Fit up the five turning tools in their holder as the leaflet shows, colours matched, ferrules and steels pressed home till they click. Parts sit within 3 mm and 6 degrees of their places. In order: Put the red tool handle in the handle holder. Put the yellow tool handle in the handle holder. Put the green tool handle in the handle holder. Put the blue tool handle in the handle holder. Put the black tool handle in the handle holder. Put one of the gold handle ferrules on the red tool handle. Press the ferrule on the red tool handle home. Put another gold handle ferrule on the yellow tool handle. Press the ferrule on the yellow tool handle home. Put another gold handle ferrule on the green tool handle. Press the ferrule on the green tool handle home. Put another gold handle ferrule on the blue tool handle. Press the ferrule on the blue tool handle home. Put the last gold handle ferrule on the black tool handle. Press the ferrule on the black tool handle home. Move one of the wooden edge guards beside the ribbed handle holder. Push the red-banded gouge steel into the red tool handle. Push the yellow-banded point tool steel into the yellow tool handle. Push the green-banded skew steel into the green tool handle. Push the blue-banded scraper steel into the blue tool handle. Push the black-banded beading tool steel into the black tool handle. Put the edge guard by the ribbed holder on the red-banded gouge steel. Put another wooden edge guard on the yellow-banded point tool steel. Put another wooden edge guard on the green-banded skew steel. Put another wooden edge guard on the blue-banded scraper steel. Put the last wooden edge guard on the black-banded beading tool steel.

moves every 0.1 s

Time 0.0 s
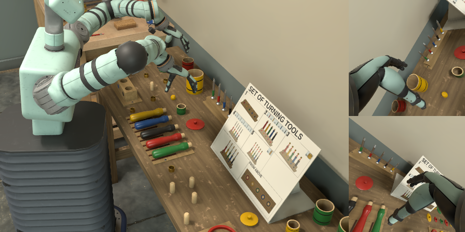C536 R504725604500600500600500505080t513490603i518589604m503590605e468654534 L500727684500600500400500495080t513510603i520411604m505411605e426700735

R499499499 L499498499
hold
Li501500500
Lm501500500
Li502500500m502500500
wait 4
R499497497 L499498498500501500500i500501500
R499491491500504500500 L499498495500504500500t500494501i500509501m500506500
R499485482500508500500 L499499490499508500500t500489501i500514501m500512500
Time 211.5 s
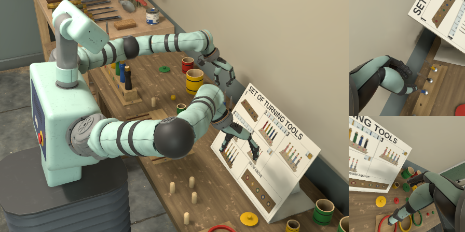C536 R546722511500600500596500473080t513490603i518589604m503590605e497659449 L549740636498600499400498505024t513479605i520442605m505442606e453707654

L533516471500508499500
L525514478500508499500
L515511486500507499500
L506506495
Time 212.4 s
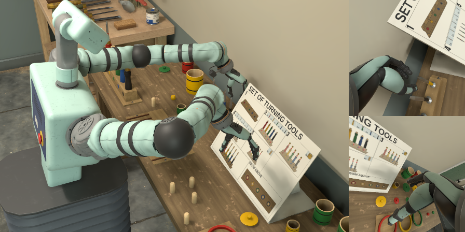C536 R546722511500600500596500473080t513490603i518589604m503590605e497659449 L560746627499600499401499516024t513479605i520442605m505442606e465709640

hold
L498498501
L498498503
hold
hold
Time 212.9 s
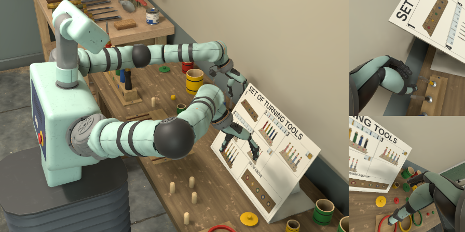C536 R546722511500600500596500473080t513490603i518589604m503590605e497659449 L560746628499600499401499516024t513479605i520442605m505442606e465709640

hold
L500504492500500499500
L503512486501500498500
L502524490
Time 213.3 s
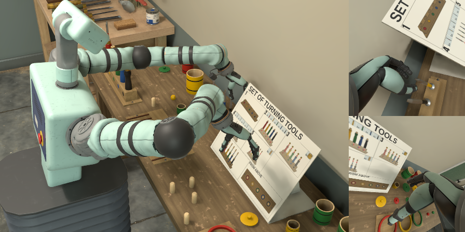C536 R546722511500600500596500473080t513490603i518589604m503590605e497659449 L561749625500600500401500516024t513479605i520442605m505442606e465710638

L500533496
L498534500
L498531501
L498524501
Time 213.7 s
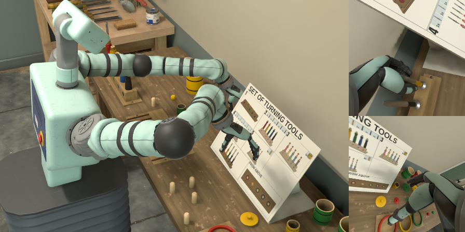C536 R546722511500600500596500473080t513490603i518589604m503590605e497659449 L561764624500600500401500516024t513479605i520442605m505442606e465717635

L497516499
L498507500
L498501500
hold
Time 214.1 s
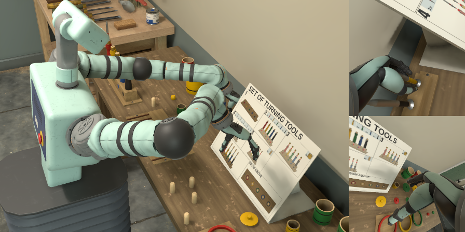C536 R546722511500600500596500473080t513490603i518589604m503590605e497659449 L561769624500600500401500516024t513479605i520442605m505442606e465720634

Lt500496500i500503500m500503500
Lt500494500i500505500m500506500
Lt500494500i500505500
Lt500494500i500505500m500506500
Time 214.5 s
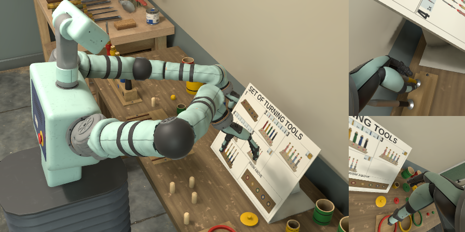C536 R546722511500600500596500473080t513490603i518589604m503590605e497659449 L561769624500600500401500516015t513474605i520446605m505447606e465720634

Lt500494500i500505500m500506500
Lt500494500i500505500m500506500
Lt500494500i500506500m500506500
Lt500498500i500506500m500506500
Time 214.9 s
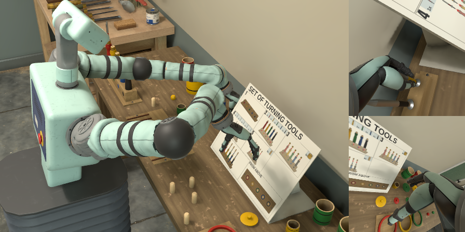C536 R546722511500600500596500473080t513490603i518589604m503590605e497659449 L561769624500600500401500516004t513469605i520452606m505453606e465720634

Lt500499499i500506500m500501499
Lt500493498i499502499m500503498
Lt501487496i499502498m500504497
Lt501484495i498503498m499506497
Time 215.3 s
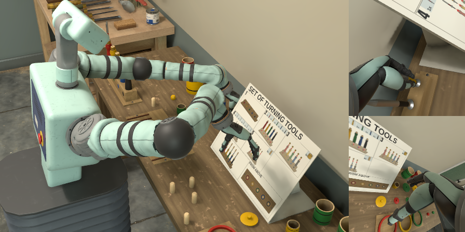C536 R546722511500600500596500473080t513490603i518589604m503590605e497659449 L561769624500600500401500516003t513470605i521455606m506454606e465720634

Lt501488496
hold
Li499505498
Lm500505498
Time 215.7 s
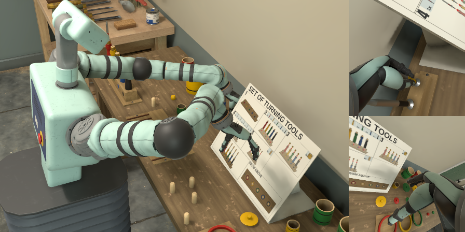C536 R546722511500600500596500473080t513490603i518589604m503590605e497659449 L561769624500600500401500516001t513467605i520453606m505455605e465720634

hold
L498496500
L498487500
L498476500
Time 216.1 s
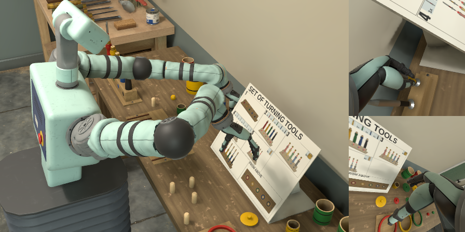C536 R546722511500600500596500473080t513490603i518589604m503590605e497659449 L561767624500600500401500516001t513467605i520453606m505455606e465719634

L498467501
L496461502
L489457508t501488496i498506498m500506497e495481518
L482455516499499500500t501486495
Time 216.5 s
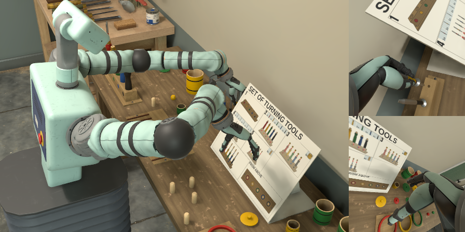C536 R546722511500600500596500473080t513490603i518589604m503590605e497659449 L560751626501600501401501516001t513467605i520453606m505454606e464712640

L474459523m500507497
L468464528i499507497
L465470532
L463476534500499501500
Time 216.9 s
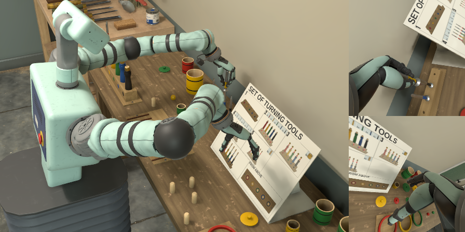C536 R546722511500600500596500473080t513490603i518589604m503590605e497659449 L547736637501600500401501515000t513467605i521453605m505455606e453707655

L462479535
L462482535
L461485536499499501500
L461487536
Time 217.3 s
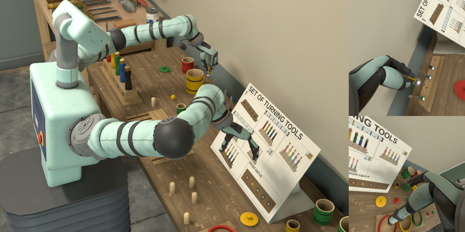C536 R546722511500600500596500473080t513490603i518589604m503590605e497659449 L531729653501600500401501513000t513467605i521454605m505455606e437704667

L460488537
L460490537
L460491537500499501500
L460492537
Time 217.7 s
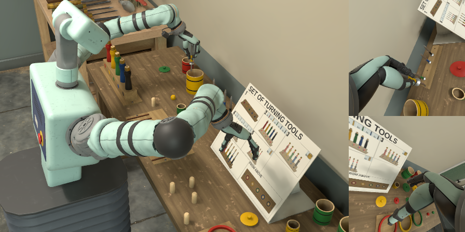C536 R546722512500600500596500473080t513490603i518589604m503590605e497659449 L514724669501600500401501512000t513467605i521454605m505455606e421701674

L460493537
L460494537
L460495536500499500500
L460496536
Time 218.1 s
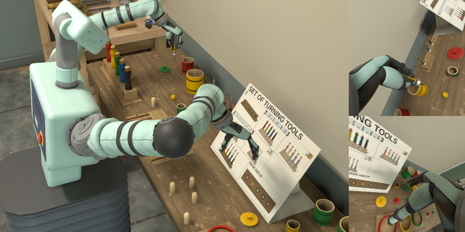C536 R546722512500600500596500473080t513490603i518589604m503590605e497659449 L497722686501600500401501511000t513467605i521454605m505455606e404698677

L460497537500499501500
L460497537
L460498536500499501500
L460499536
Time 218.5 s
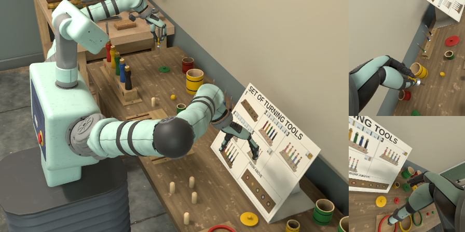C536 R546722512500600500596500473080t513490603i518589604m503590605e497659449 L479722702500600500401500510000t513467605i521454605m505455606e392694676

L460499536500499500500
L460500535
L462501534500499501500
L464502532
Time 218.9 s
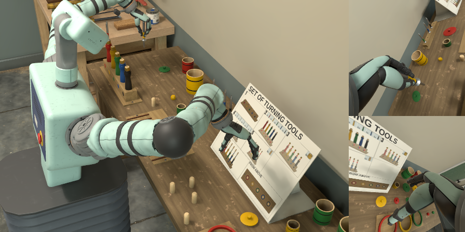C536 R546722512500600500596500473080t513490603i518589604m503590605e497659449 L462722719501600499400501509000t513467605i521454605m505455606e387692675

L471504525500499501500
L480504516
L490501507501499501500
hold
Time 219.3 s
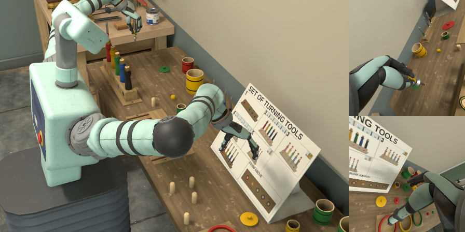C536 R546722512500600500596500473080t513490603i518589604m503590605e497659449 L453725727500600499400500508000t513467605i521454605m505455606e387693675

L499498498
hold
hold
hold
L500498498
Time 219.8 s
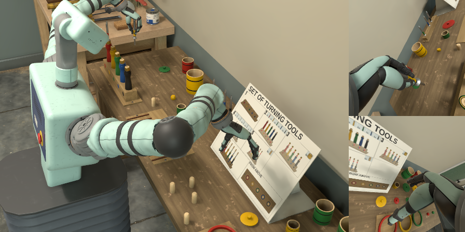C536 R546722512500600500596500473080t513490603i518589604m503590605e497659449 L453725727500600500400500508000t513467605i521453605m505455606e387693675

L500498497
L500497497
hold
hold
hold
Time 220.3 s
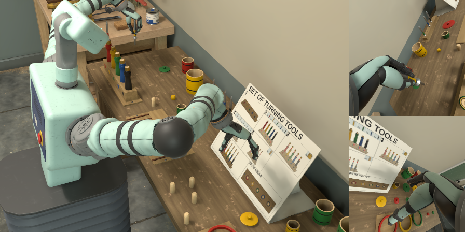C536 R546722512500600500596500473080t513490603i518589604m503590605e497659449 L454724727500600500400500508000t513467605i521453605m505455606e386693675

L499498498 B497502500
B488509501
B476517503
B466523504
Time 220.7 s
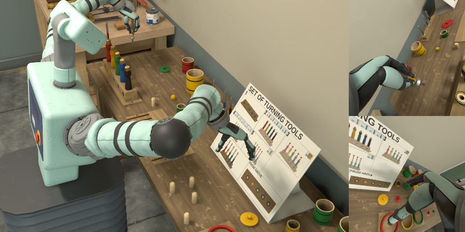C536 R542723513499600500596501473080t513490603i518589604m503590605e491659451 L449724728499600500400499507000t513467605i521453605m505455606e379692676

B463526504
B466524504
B476517503
B489507501
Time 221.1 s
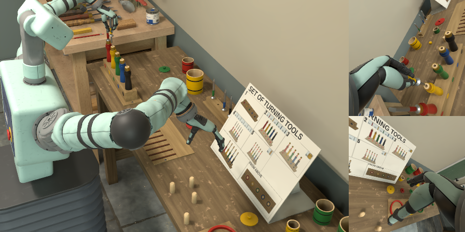C536 R520720519501600500597499475080t513490603i518589604m503590605e475659456 L425725733501600499400501506000t513467605i521453605m505455606e361693680

hold
hold
hold
hold
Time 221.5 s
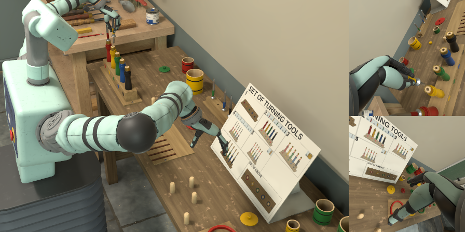C536 R524723518499600500597501474080t513490603i518589604m503590605e475659455 L429724731499600500400499506000t513467605i521453605m505455606e361693680

hold
hold
hold
hold
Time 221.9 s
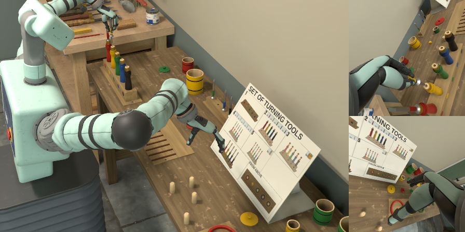C536 R522721519500600500597500475080t513490603i518589604m503590605e475659455 L426725732500600499400500506000t513467605i521453605m505455606e360693680

hold
hold
hold
hold
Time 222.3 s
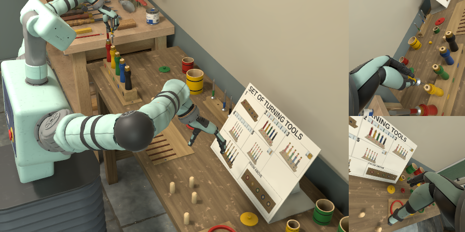C536 R522722518500600500597500475080t513490603i518589604m503590605e475659455 L427725732500600500400500506000t513467605i521453605m505455606e360693680

hold
hold
L499504498502500499500
L498510498504500498500
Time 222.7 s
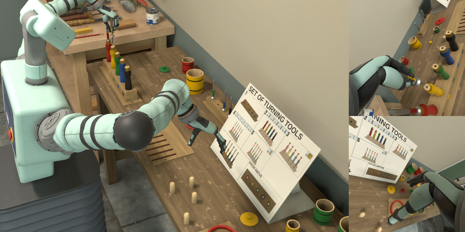C536 R523722519500600500597500475080t513490603i518589604m503590605e475659455 L427726732500600501400500506000t513467605i521453605m505455606e359693679

L497510498503500498500
L497508499
L499507499
L500506498
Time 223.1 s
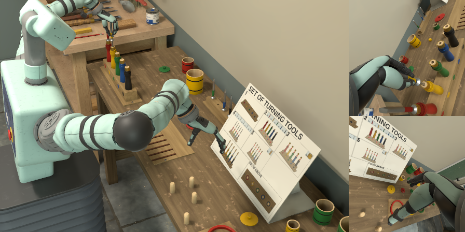C536 R522722518500600500597500475080t513490603i518589604m503590605e475659455 L426730732502600503400502506000t513467605i521453605m505455606e357694679

hold
L499499498
hold
hold
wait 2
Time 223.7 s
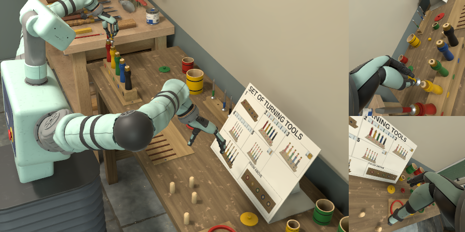C536 R522722519500600500597500475080t513490603i518589604m503590605e475659455 L426732732502600503400502506000t513467605i521453605m505455606e357694679

L499503498501500500500
L499509498
L499511498
L499511498
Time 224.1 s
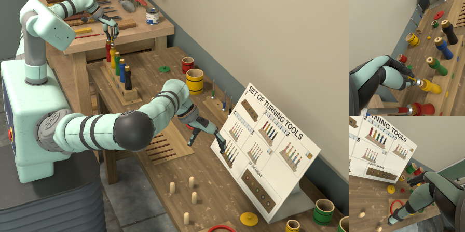C536 R522722518500600500597500475080t513490603i518589604m503590605e475659455 L426736732502600504400502506000t513467605i521453605m505455606e356696679

L499508499
L499504499
L499504498
L499506499
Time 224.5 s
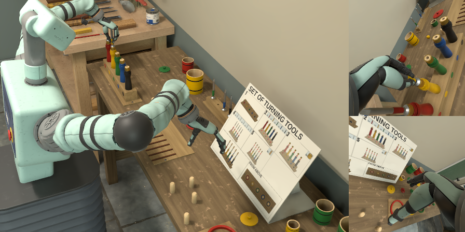C536 R522722518500600500597500475080t513490603i518589604m503590605e475659455 L426738732502600504400502506000t513467605i521454605m505455605e356697679

L499508500
L499510500
L499511500
L498512501
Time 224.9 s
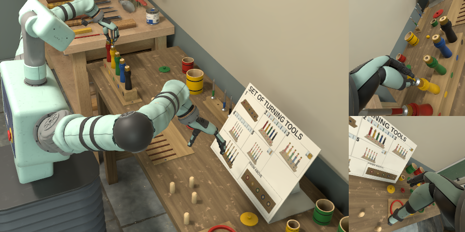C536 R522722518500600500597500475080t513490603i518589604m503590605e475659456 L427739732503600505400502506000t513467605i521454605m505456605e356698679

L498512501
hold
hold
hold
L498505502
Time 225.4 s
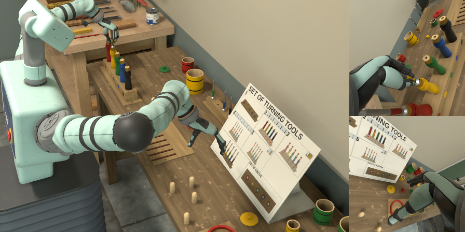C536 R522722518500600500597500475080t513490603i518589604m503590605e475659456 L426739732502600505400502506000t513467605i521454605m505457604e356698679

L498501502498500500500m500503498
L499500502t500493497i499502499m500499499
Lt500504499i499495500m500491500
Lt499512500i500490500m500486501
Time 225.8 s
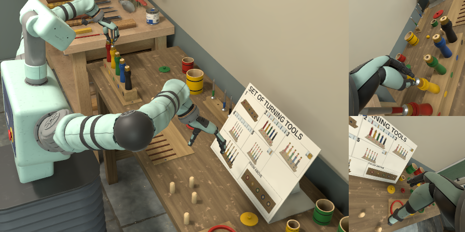C536 R523722519500600500597500475080t513490603i518589604m503590605e475659456 L426739732502600503400502506001t513467604i521453605m505455604e356698679

Lt499513500i500489500m500486501
Lt499511500i499491500m500490501
Lt500505500i499496500m500497500
L499500499t500501500
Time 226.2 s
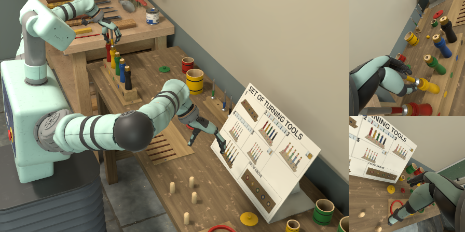C536 R522722518500600500597500475080t513490603i518589604m503590605e475659455 L426739732502600503400502506024t512479604i520442605m505442605e356698679

L499498499i500501500
L499490499
L499479499
L499472498
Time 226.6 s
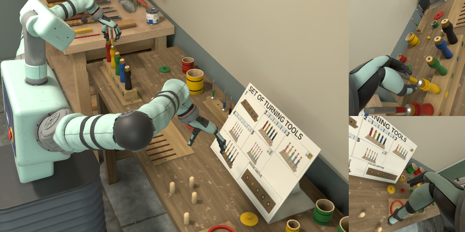C536 R522722519500600500597500475080t513490603i518589604m503590605e475659455 L426735733502600503400502506024t513479604i520442605m505442605e356696679

L499469498
L500468498
L500467498
L500462498
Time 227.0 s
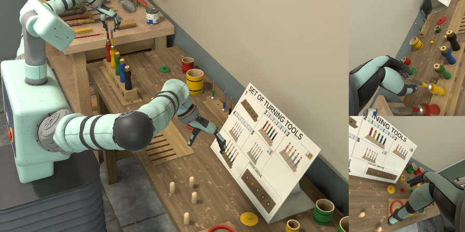C536 R522722518500600500597500475080t513490603i518589604m503590605e475659455 L426721732503600503400502506024t513479604i520443605m505442605e358691679

L501457498500498501500
L505453497500495500500
L511453494500493500500
L522460491500490500500
